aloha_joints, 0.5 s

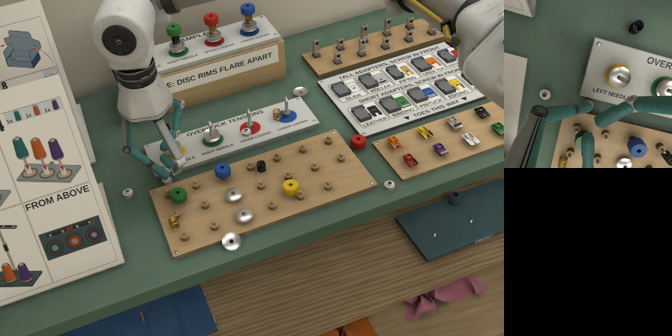R joints 46 88 -55 74 -88 79 -8, 416 -650 13, 0 0 -100, -99 12 0, 9, tips 0 1 199, 14 8 146, -14 8 146. Torso joints 349. Base. Camera 368 112 732, -10 -71 -70, -97 22 -9
[0.803, 1.543, -0.959, 1.288, -1.539, 1.380, -0.144, 0.05, 0.000, 0.001, 0.199, 0.014, 0.008, 0.146, -0.014, 0.008, 0.146, 0.349, 0.000, 0.000, 0.000]

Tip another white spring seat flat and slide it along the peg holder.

[0.868, 1.429, -0.917, 1.178, -1.632, 1.458, -0.159, 0.07, 0.000, -0.005, 0.201, 0.014, 0.008, 0.146, -0.014, 0.008, 0.146, 0.349, 0.000, 0.000, 0.000]
